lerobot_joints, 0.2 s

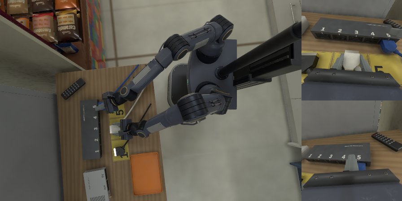R joints -40 78 -3 41 109 -21 74, 714 265 79, 82 37 -44, 34 -93 -14, 0. L joints -13 39 -45 101 128 22 48, 626 379 27, 81 10 -58, 12 -99 0, 47. Torso joints 416. Camera 418 271 954, 0 -7 -100, -100 -4 0
{"right_j1.pos": -40.0, "right_j2.pos": 78.0, "right_j3.pos": -3.4, "right_j4.pos": 41.4, "right_j5.pos": 109.2, "right_j6.pos": -20.9, "right_j7.pos": 74.3, "right_grip.pos": 0, "left_j1.pos": -12.9, "left_j2.pos": 38.7, "left_j3.pos": -45.0, "left_j4.pos": 100.8, "left_j5.pos": 127.5, "left_j6.pos": 21.9, "left_j7.pos": 47.7, "left_grip.pos": 43, "t1.pos": 416.3}

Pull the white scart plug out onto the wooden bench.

{"right_j1.pos": -43.2, "right_j2.pos": 77.9, "right_j3.pos": -4.1, "right_j4.pos": 41.4, "right_j5.pos": 110.6, "right_j6.pos": -32.1, "right_j7.pos": 74.7, "right_grip.pos": 1, "left_j1.pos": -13.4, "left_j2.pos": 39.0, "left_j3.pos": -46.4, "left_j4.pos": 102.7, "left_j5.pos": 129.5, "left_j6.pos": 23.9, "left_j7.pos": 45.7, "left_grip.pos": 31, "t1.pos": 416.3}
